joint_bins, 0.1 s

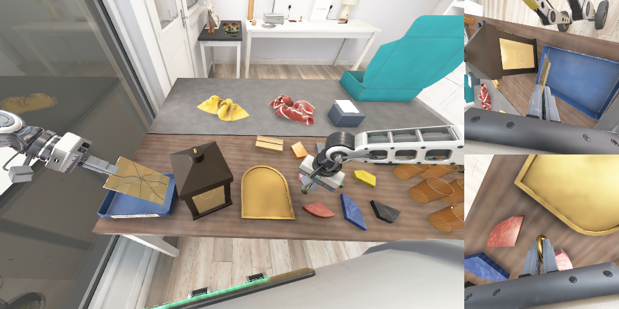R joints 84 75 -120 120 -111 61 -76, 312 -324 852, 0 0 -100, 80 60 0, 7. L joints 95 67 -113 91 135 -67 -3, 421 266 975, -11 -64 -76, 13 75 -65, 2. Torso joints 473. Base. Head -11 50. Camera 116 -15 1341, 62 -13 -77, -20 -98 0

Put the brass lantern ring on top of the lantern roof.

137 131 136 135 139 142 122 0 128 128 128 128 128 128 128 0 128 128 128 128 128 128
